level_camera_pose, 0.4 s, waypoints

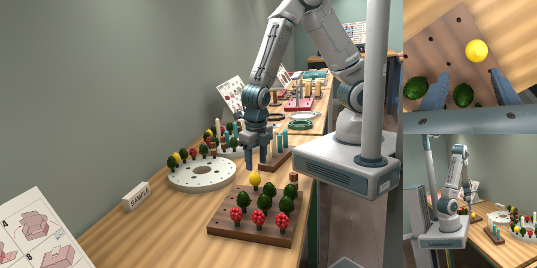R 128 416 908, -5 100 8, 78 -1 63, 55. Base. Camera 559, -4 31 95, 99 12 0
R532604477495600508578499563055 B500500500

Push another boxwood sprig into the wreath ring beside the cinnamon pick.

R538608462495600507580500560055
